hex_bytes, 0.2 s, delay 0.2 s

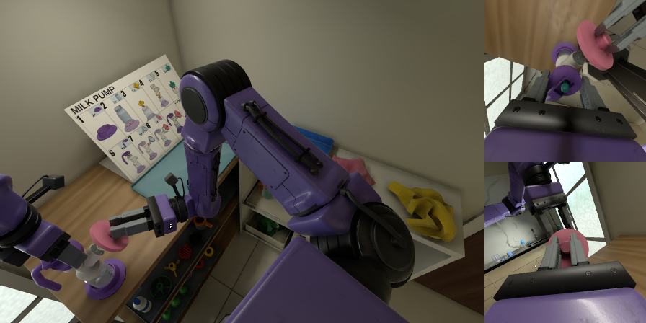R -283 474 217, -86 -24 -45, -50 22 84, 22. L -360 465 155, 0 100 1, 94 0 -34, 58. Base. Camera 1402, 0 76 66, 100 0 0

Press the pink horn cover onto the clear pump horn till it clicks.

7CF7FA83B800800800E8B800800800800800800841800800800
